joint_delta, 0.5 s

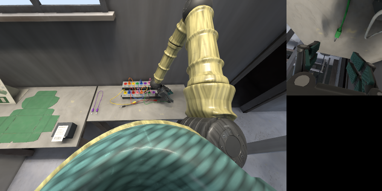R joints 118 35 1 119 93 61 -171, 425 -521 87, -44 -55 -71, 78 -62 0, 80. Torso joints 817. Base. Head -30 54. Camera 113 -38 836, 50 -29 -81, -51 -86 0

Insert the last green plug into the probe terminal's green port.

R443501519465496483518449 B500500500 E501499
